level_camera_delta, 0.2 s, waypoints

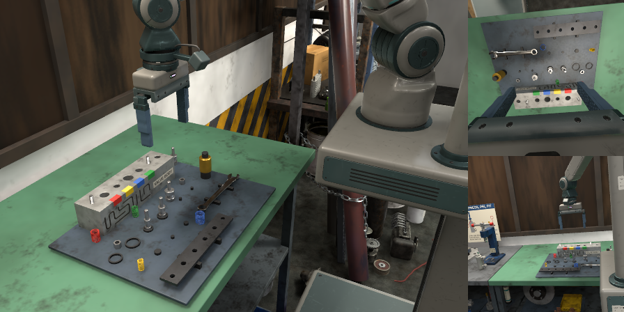R -130 335 737, 0 100 1, -45 1 -90, 110. Base. Camera 556, 0 47 88, 100 0 0

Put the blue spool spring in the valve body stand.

R523552491499523499421 B501500499
